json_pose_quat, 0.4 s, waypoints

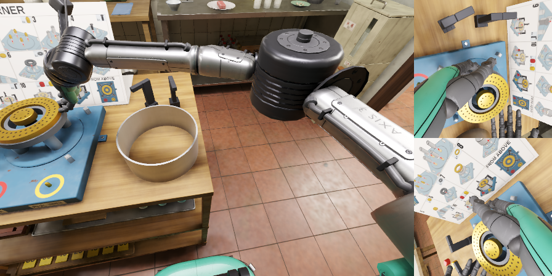R 554 316 183, 8 98 -16, 63 -17 -76, 23, tips 69 87 87, 31 121 115, 5 130 121, -19 117 119, -43 99 102. L 503 414 182, 61 -74 -29, -9 -43 90, 20, tips 69 -88 86, 31 -122 114, 6 -124 124, -19 -117 119, -44 -103 100. Base. Head -10 42. Camera 145 -14 426, 62 -12 -78, -17 -99 3
{"right": {"position": [0.554, 0.316, 0.183], "rotation": [0.601, -0.724, -0.232, -0.247], "gripper": 0.023, "thumb": [0.069, 0.087, 0.087], "index": [0.031, 0.121, 0.115], "middle": [0.005, 0.130, 0.121], "ring": [-0.019, 0.117, 0.119], "little": [-0.043, 0.099, 0.102]}, "left": {"position": [0.503, 0.414, 0.182], "rotation": [0.517, 0.791, 0.134, 0.296], "gripper": 0.020, "thumb": [0.069, -0.088, 0.086], "index": [0.031, -0.122, 0.114], "middle": [0.006, -0.124, 0.124], "ring": [-0.019, -0.117, 0.119], "little": [-0.044, -0.103, 0.100]}, "base": [0.000, 0.000, 0.000], "head": [-0.171, 0.741]}

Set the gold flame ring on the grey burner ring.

{"right": {"position": [0.566, 0.297, 0.183], "rotation": [0.627, -0.708, -0.217, -0.243], "gripper": 0.028, "index": [0.032, 0.125, 0.112], "middle": [0.005, 0.134, 0.119], "ring": [-0.026, 0.125, 0.115], "little": [-0.044, 0.102, 0.101]}, "left": {"position": [0.496, 0.434, 0.180], "rotation": [0.543, 0.773, 0.135, 0.298], "gripper": 0.023, "thumb": [0.068, -0.087, 0.087], "index": [0.031, -0.125, 0.112], "middle": [-0.001, -0.127, 0.123], "ring": [-0.019, -0.124, 0.115], "little": [-0.045, -0.107, 0.098]}}
